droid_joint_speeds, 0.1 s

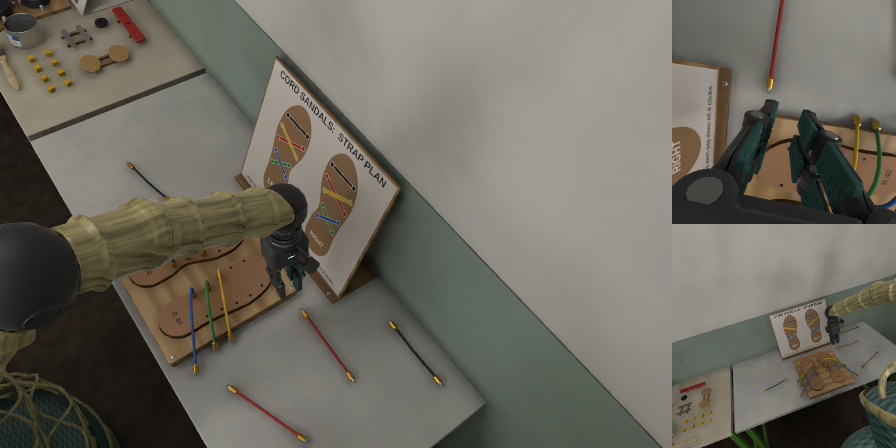R joints 146 8 12 97 -23 -55 114, 772 -212 127, -1 -9 -100, -100 8 1, 24. Torso joints 516. Base. Camera 456 -715 1206, 37 43 -82, 83 -55 8

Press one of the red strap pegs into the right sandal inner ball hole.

[-0.30, 0.35, -0.01, -0.14, -0.07, 0.15, -0.49, 0.78, 0.001, 0.000, 0.000, 0.00]
